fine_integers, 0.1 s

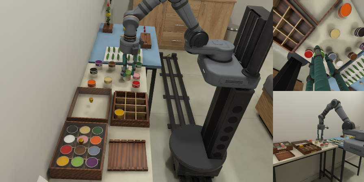R 572 83 107, 1 0 -100, 100 -5 1, 43. Base. Camera 560 1183 802, -4 -80 -60, -100 -1 7
57230,8287,10748,22736,21589,145,4331,0,0,0

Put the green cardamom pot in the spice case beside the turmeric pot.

56630,13214,12381,22769,21481,30,3963,-2,5,0
